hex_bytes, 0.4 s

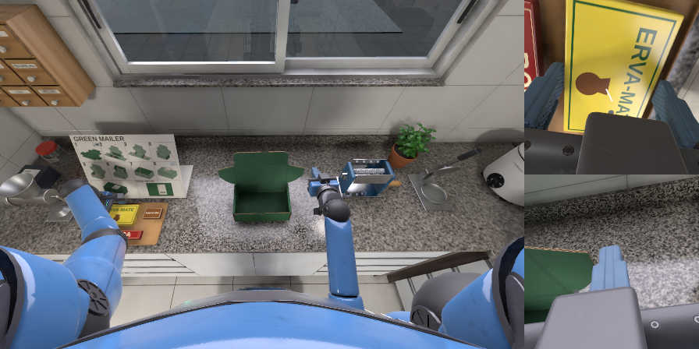R 204 646 457, -8 37 92, 100 2 8, 0. L -626 818 358, 0 100 6, -1 -6 100, 94. Base. Head -1 56. Camera 850, 0 82 57, 100 0 0

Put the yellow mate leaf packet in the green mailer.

800800800800800800FFA7FE8018508897FF7FE00A800800800800800
